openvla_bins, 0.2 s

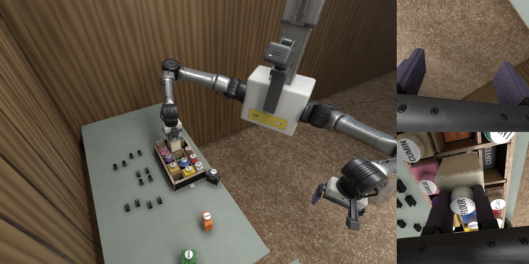R -138 28 1129, 0 71 70, 89 -32 33, 30. L 428 237 657, 0 72 70, -86 -36 37, 94. Camera 961, 0 -72 -70

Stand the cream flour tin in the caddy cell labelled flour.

128 136 135 128 128 128 0 128 128 128 128 128 128 255
